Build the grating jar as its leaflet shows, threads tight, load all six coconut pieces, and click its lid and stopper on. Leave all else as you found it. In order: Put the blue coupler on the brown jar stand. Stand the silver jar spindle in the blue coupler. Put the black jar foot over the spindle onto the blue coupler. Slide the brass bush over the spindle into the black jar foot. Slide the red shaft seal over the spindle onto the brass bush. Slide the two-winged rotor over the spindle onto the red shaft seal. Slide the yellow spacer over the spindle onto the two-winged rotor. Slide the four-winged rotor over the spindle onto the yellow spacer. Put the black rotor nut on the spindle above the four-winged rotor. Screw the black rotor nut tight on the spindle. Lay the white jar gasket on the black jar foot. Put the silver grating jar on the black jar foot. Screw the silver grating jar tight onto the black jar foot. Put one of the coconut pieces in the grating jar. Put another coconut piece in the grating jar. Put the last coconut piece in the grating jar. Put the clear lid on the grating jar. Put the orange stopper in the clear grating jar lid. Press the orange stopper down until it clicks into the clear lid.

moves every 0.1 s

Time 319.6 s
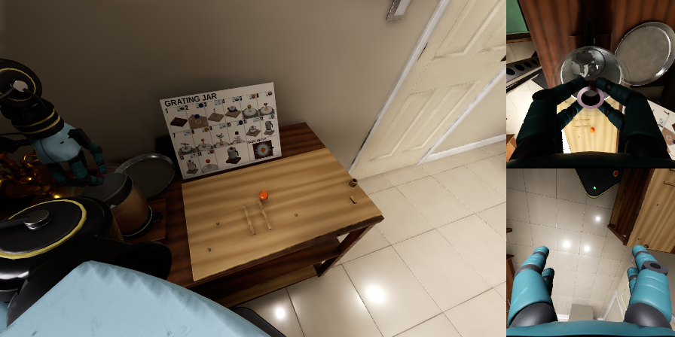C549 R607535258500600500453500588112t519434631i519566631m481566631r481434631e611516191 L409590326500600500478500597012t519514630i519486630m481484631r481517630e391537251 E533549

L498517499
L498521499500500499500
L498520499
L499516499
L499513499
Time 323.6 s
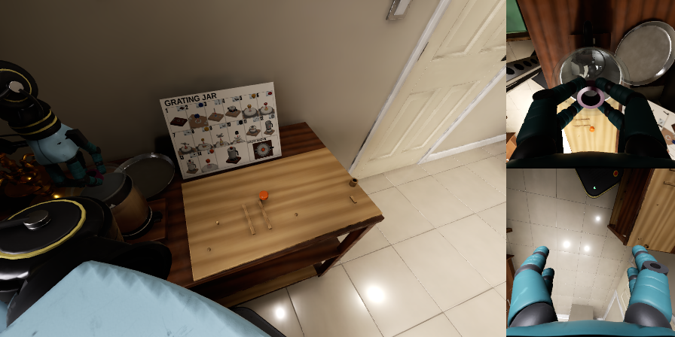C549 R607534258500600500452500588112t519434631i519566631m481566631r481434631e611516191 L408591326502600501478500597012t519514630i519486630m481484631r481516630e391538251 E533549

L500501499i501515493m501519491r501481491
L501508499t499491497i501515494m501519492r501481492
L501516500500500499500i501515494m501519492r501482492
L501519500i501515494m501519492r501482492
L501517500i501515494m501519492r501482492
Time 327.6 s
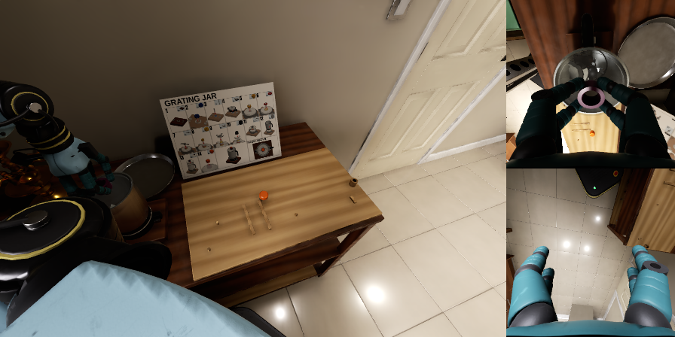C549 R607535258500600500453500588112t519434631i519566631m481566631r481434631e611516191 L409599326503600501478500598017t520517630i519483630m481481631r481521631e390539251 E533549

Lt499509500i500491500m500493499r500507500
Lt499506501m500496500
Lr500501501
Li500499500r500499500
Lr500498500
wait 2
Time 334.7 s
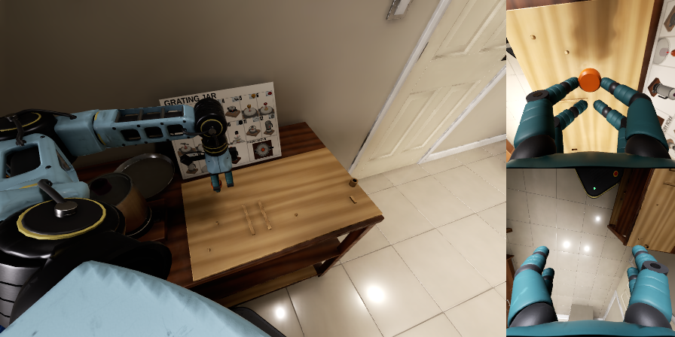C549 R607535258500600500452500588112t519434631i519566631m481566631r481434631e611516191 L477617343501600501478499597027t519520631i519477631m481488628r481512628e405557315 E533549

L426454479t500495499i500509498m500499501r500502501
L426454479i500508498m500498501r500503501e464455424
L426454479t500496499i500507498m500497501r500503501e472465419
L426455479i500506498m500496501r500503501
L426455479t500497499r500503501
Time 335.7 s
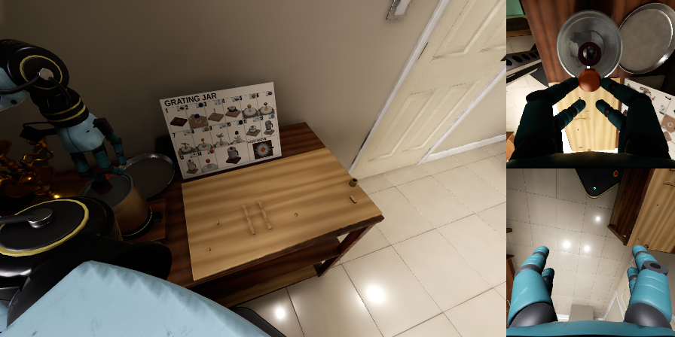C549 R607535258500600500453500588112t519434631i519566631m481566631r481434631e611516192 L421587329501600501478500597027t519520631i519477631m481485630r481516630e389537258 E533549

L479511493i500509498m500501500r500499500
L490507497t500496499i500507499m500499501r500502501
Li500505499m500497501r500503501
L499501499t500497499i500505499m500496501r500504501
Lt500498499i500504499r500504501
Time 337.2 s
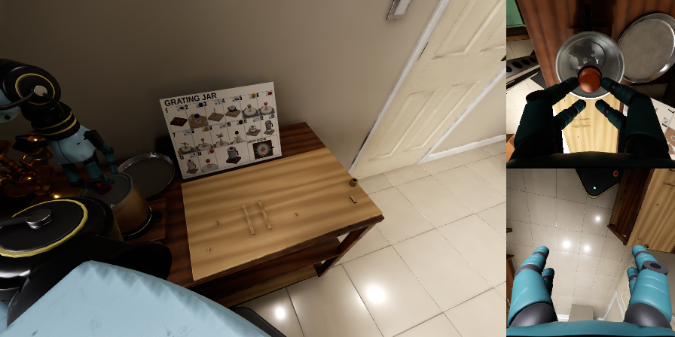C549 R607534258500600500452500588112t519434631i519566631m481566631r481434631e611516191 L414593327500600500478500597028t519521631i519477631m481485630r481516629e390537255 E533549

hold
Lt500495499i500508498m500501500r500499500
Lt500493499i500511497m500505499r500496499
Lt500493498i500512496m500506498r500495498
Li500511497m500504499r500496499
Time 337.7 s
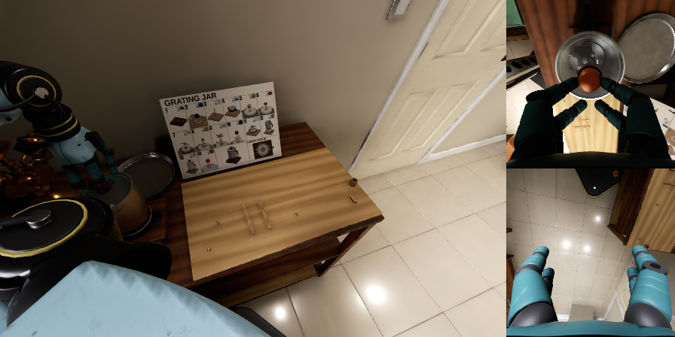C549 R607534258500600500452500588112t519434631i519566631m481566631r481434631e611516191 L414593327500600500478500597027t519520631i519477631m481488629r481513629e390537255 E533549

Lt500497499i500505499m500499500r500499500
Lt500501500i500499500m500497501r500503501
Lt500502500i500498500m500494501r500505501
Lt500504500i500496500m500493501r500507501
Lt500506500i500494500m500489501r500510501
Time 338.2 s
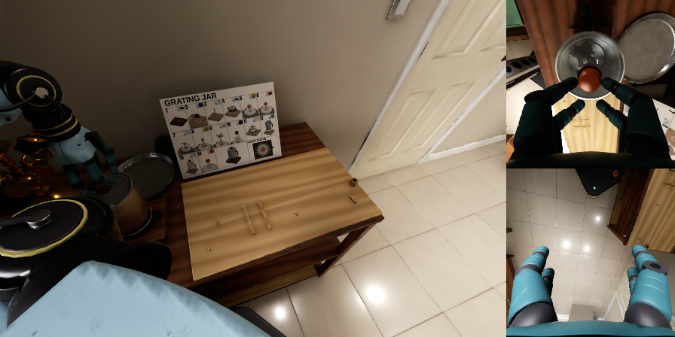C549 R607534258500600500452500588112t519434631i519566631m481566631r481434631e611516191 L414593327500600500478500597033t519523631i519474631m481483630r481517629e390537255 E533549

Li500496500m500490501r500509501
Li500499500r500507501
Li500501500r500505501
Lm500497501
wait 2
L500491501
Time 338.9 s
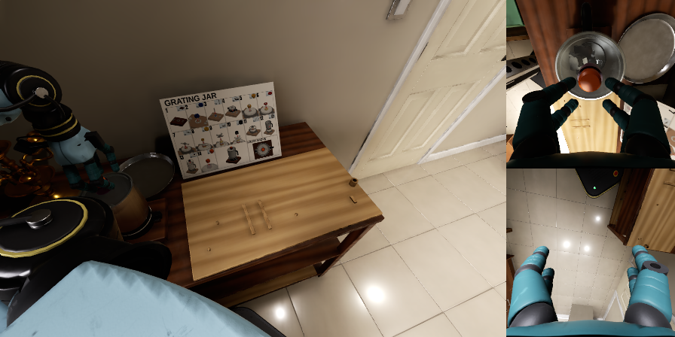C549 R607534258500600500452500588112t519434631i519566631m481566631r481434631e611516191 L414593327500600500478500597039t519527631i519472631m481473631r481526631e390537255 E533549

L499484503
L497484511
L495491518
L495499518
L496505513
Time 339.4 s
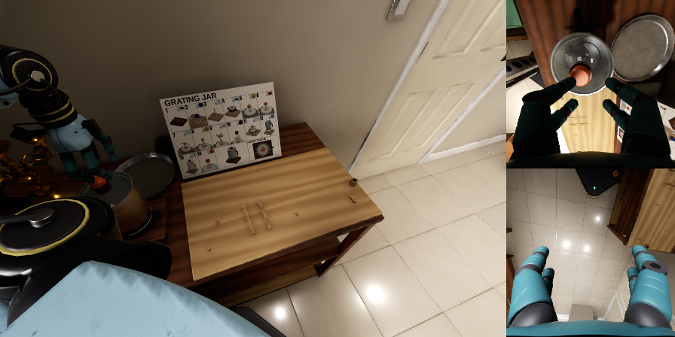C549 R607534258500600500452500588112t519434631i519566631m481566631r481434631e611516191 L413589332500600500478500597039t519527631i519472631m481473631r481527631e389536259 E533549

L498508507
L499509502
Li500501500
Li500501500
hold
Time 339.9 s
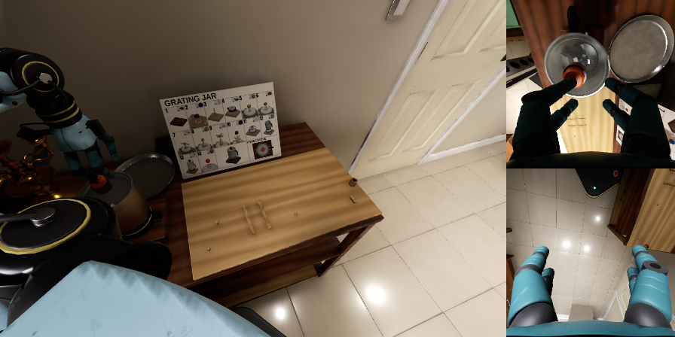C549 R607535258500600500453500588112t519434631i519566631m481566631r481434631e610516192 L412591334500600499478501597038t519527631i519473630m481473631r481527631e389536262 E533549

hold
L499494501e499504498
L499484501
L499473500i500500501
L500470499
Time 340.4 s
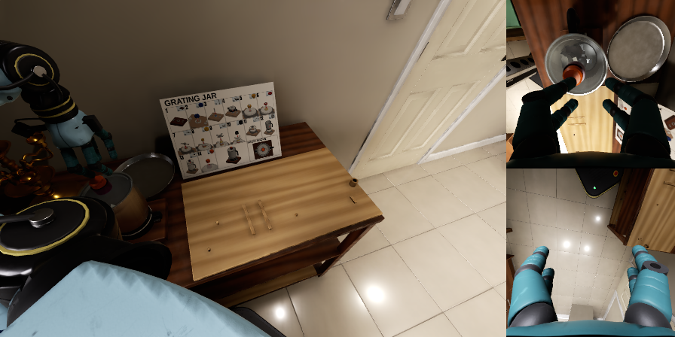C549 R607535258500600500452500588112t519434631i519566631m481566631r481434631e611516191 L412588334500600500478500597039t519527631i519473631m481473631r481527631e389537261 E533549

L501477498
L501487498
hold
hold
hold
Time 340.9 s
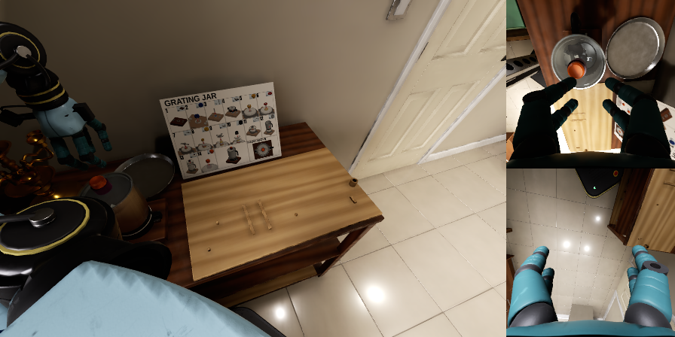C549 R607535258500600500452500588112t519434631i519566631m481566631r481434631e611516191 L412582334500600500478500597039t519527631i519473631m481473631r481527631e389536261 E533549

hold
L500499499
hold
hold
hold
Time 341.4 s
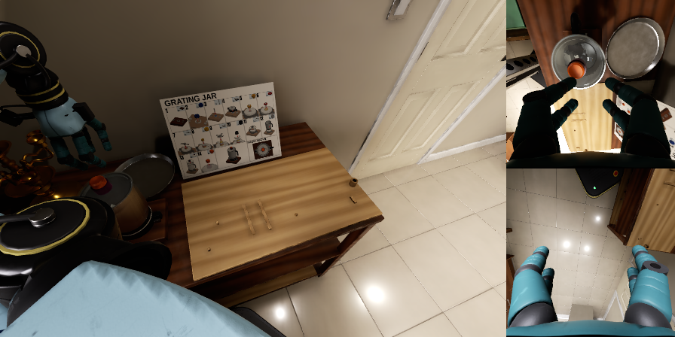C549 R607535258500600500452500588112t519434631i519566631m481566631r481434631e611516191 L412581334500600500478500597039t519527631i519473631m481473631r481527631e389536262 E533549

hold
hold
hold
hold
hold
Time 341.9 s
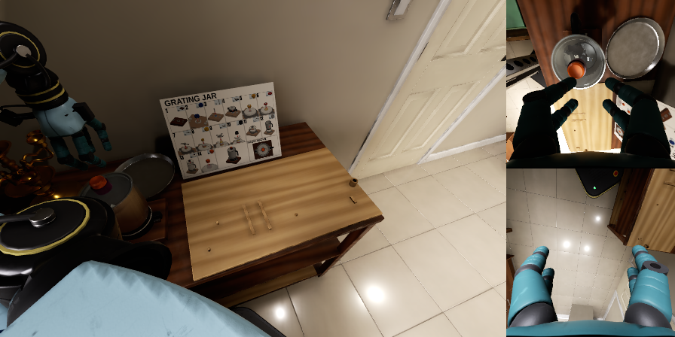C549 R607535258500600500452500588112t519434631i519566631m481566631r481434631e611516191 L412581334500600500478500597039t519527631i519473631m481473631r481527631e389536262 E533549

done
